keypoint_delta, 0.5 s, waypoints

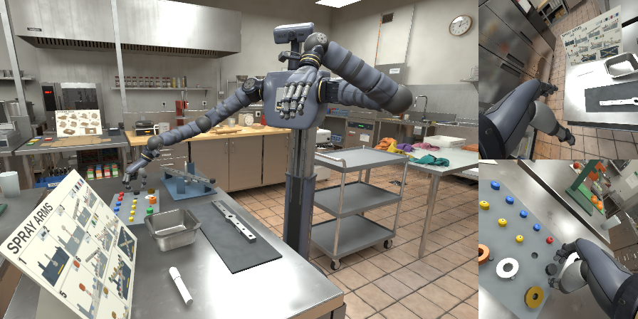R -477 442 1141, 1 100 0, -88 1 -48, 36, tips 15 21 125, 23 72 126, 7 73 125, -10 40 66, -21 39 60. L 158 65 773, 0 100 0, 59 0 81, 96, tips 15 12 123, 21 -106 124, 4 -106 125, -13 -107 122, -28 -104 102. Base. Camera 1392, 0 26 97, 100 -1 0

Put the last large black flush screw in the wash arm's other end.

R499519498496500498504500502t500500500i501499499m500501501r500500500l500500499 L501500500 B500500500
